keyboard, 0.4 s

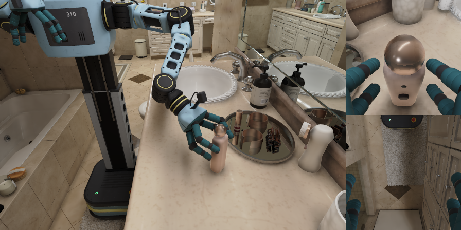R -425 132 680, 0 100 0, 100 0 1, 112, tips 19 -66 131, 19 66 131, -19 66 131, -19 -66 131. L 105 370 423, 65 50 -57, -66 0 -75, 54, tips 19 35 131, 19 -36 131, -19 -39 131, -19 39 131. Camera 1420, -2 54 84, 100 5 0

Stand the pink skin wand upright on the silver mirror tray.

L> x15 thumb 0 -6 0 index 0 5 0 middle 0 5 0 ring 0 -5 0
